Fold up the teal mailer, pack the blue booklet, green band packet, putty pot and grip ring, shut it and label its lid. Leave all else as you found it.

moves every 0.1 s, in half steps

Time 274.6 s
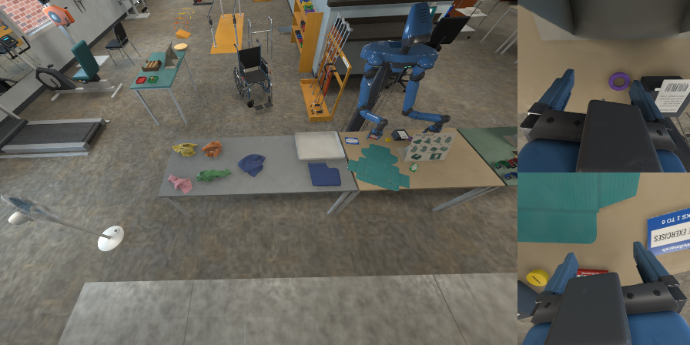C557 R802873598500600500402500518094e777830672 L941863595500600500402500518094e894828655

L500500500500500500494
R496494525496500501500 L489514518496496501500
R492484563489500502500 L473538542490490501500
R488480591483500502500 L464552562487486501500
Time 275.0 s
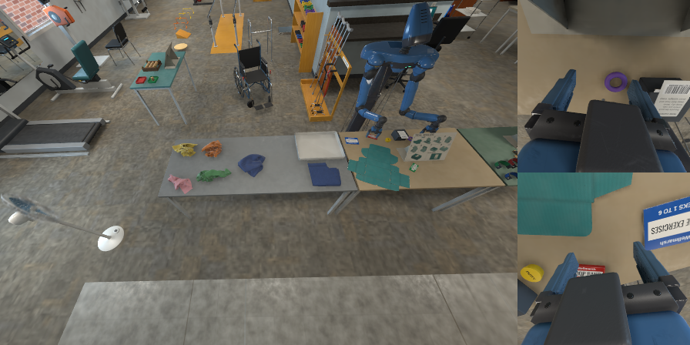C557 R801871606499600494402500518094e775832680 L938869600500600495401500513088e891831661

R486478598481500503500 L459554568484486501500
R489484572487500503500 L461554567483486502500
R495494531 L461556564486486502500
R500500503500500500500 L472544544490490501500
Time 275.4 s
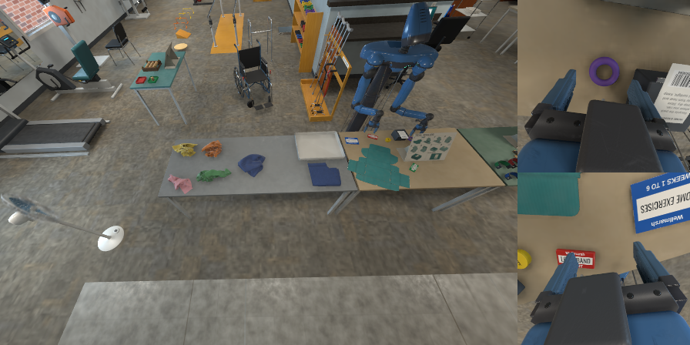C557 R799868619497599486402500518094e770835696 L929880615499599484400500503088e876835679

L489520515
L499504501
hold
hold
